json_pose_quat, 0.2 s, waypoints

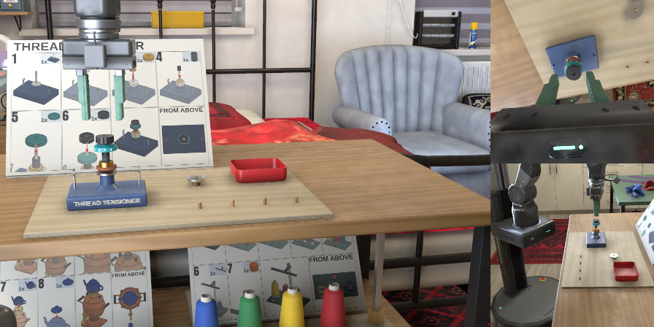R 531 26 162, 0 1 -100, 44 -90 -1, 44. Camera -282 -607 328, 88 40 -24, 42 -91 0
{"arm": {"position": [0.531, 0.026, 0.162], "rotation": [0.003, -0.974, -0.227, 0.000], "gripper": 0.044}}

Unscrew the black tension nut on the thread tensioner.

{"arm": {"position": [0.527, 0.022, 0.139], "rotation": [0.003, -0.974, -0.227, 0.001]}}
